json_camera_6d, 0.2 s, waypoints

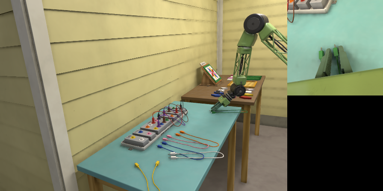R 524 114 1617, -70 66 27, 12 -26 96, 22. Base. Camera 1400, -8 -96 -26
{"arm": {"position": [0.524, 0.114, 1.617], "rotation": [-0.698, -0.708, -0.103, 0.124, -0.262, 0.957], "gripper": 0.022}, "base": [0.000, 0.000, 0.000]}

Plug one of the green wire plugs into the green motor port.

{"arm": {"position": [0.523, 0.116, 1.617], "rotation": [-0.700, -0.706, -0.104, 0.122, -0.261, 0.958], "gripper": 0.022}, "base": [0.000, 0.001, 0.000]}
